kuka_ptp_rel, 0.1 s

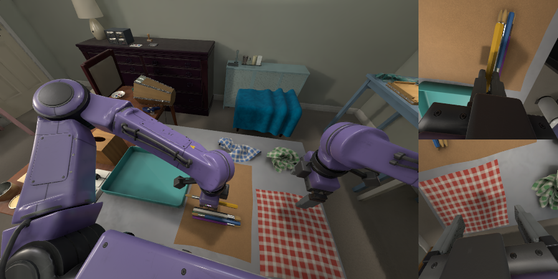R joints 131 66 65 133 -35 -107 8, 360 -211 172, 0 0 -100, 100 0 0, 94. L joints 118 30 74 136 -48 -87 36, 280 48 109, 0 1 -100, -100 -2 0, 12. Torso joints 637. Base. Camera 126 18 591, 64 15 -75, 23 -97 0

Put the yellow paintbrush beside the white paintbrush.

R: PTP_REL {A1 -0.05, A2 -0.03, A3 -0.01, A4 0.03, A5 -0.09, A6 0.07, A7 0.02}
L: PTP_REL {A1 -1.63, A2 -0.77, A3 -1.13, A4 0.17, A5 -2.93, A6 0.86, A7 0.99}
L: GRIP(9.2)
